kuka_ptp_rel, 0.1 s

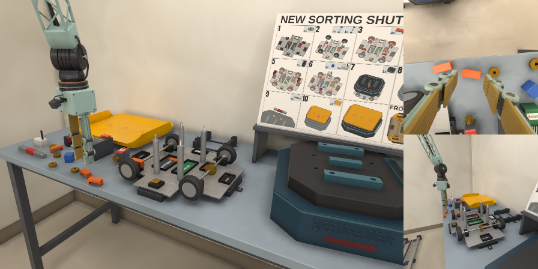R joints -25 45 114 -2 22 40, 670 287 88, 0 -2 -100, 23 97 -2, 58. Torso joints 167. Base. Camera 52 -495 510, 84 42 -34, 46 -89 3

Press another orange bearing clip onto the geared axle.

PTP_REL {A1 0.00, A2 0.24, A3 -0.12, A4 0.00, A5 -0.10, A6 0.00}
